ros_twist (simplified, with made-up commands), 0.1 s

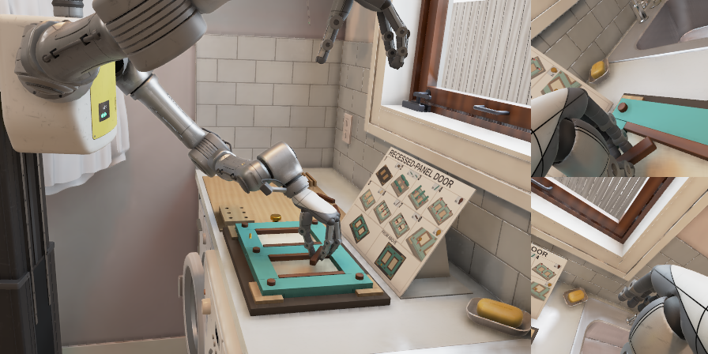R 626 -317 528, 0 0 -100, 99 -10 0, 104, tips 9 -10 133, 25 112 135, 7 113 135, -11 113 131. L 628 -107 75, 5 -3 -100, -89 45 -5, 9, tips 16 -36 134, 25 -61 136, 7 -61 135, -11 -60 131. Base. Camera 423 -1147 560, 7 96 -28, 100 -6 5

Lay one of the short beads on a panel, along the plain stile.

right_twist: {linear: {x: 0.000, y: -0.004, z: -0.001}, angular: {x: 0.00, y: 0.00, z: 0.00}}
right_gripper: {position: 0.104}
right_thumb: {thumb_x: 0.000, thumb_y: 0.000, thumb_z: 0.000}
right_index: {index_x: 0.000, index_y: 0.000, index_z: 0.000}
right_middle: {middle_x: 0.000, middle_y: 0.000, middle_z: 0.000}
right_ring: {ring_x: 0.000, ring_y: 0.000, ring_z: 0.000}
left_twist: {linear: {x: 0.005, y: -0.004, z: -0.031}, angular: {x: -0.02, y: 0.09, z: -0.10}}
left_gripper: {position: 0.000}
left_thumb: {thumb_x: 0.000, thumb_y: 0.000, thumb_z: 0.000}
left_index: {index_x: 0.000, index_y: 0.000, index_z: 0.000}
left_middle: {middle_x: 0.000, middle_y: 0.000, middle_z: 0.000}
left_ring: {ring_x: 0.000, ring_y: 0.000, ring_z: 0.000}
cmd_vel: {linear: {x: 0.000, y: 0.000}, angular: {z: 0.00}}
